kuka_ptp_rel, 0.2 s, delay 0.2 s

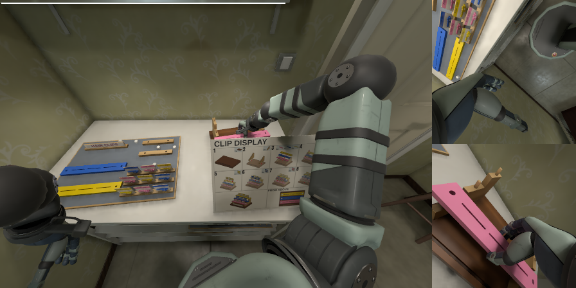R joints 144 31 -4 104 11 3 -21, 542 -385 100, 0 0 -100, 97 -22 0, 40, tips 15 11 105, 19 63 106, 3 63 107, -10 76 102. L joints 162 23 41 133 70 -51 -31, 265 249 226, -71 44 -55, -62 0 79, 81, tips 13 10 103, 18 -89 104, 3 -90 105, -11 -90 102. Torso joints 715. Base. Head -26 47. Camera 126 -35 607, 61 -30 -73, -43 -90 0

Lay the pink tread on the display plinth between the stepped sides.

R: PTP_REL {A1 -0.20, A2 -0.09, A3 -0.01, A4 0.04, A5 0.03, A6 0.41, A7 -0.06}
R: GRIP(25.1)
